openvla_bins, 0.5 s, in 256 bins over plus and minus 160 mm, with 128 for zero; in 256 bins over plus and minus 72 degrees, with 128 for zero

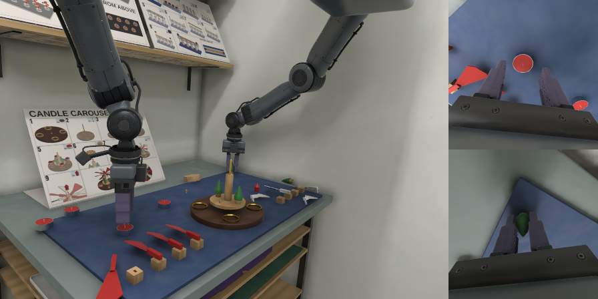R 33 81 1264, -7 98 19, 100 7 2, 22. L -232 146 681, -7 98 19, -16 -20 97, 55. Base. Camera 1203, 7 -98 -19

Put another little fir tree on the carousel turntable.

130 97 122 128 128 128 1 128 128 128 128 128 128 149 128 128 128
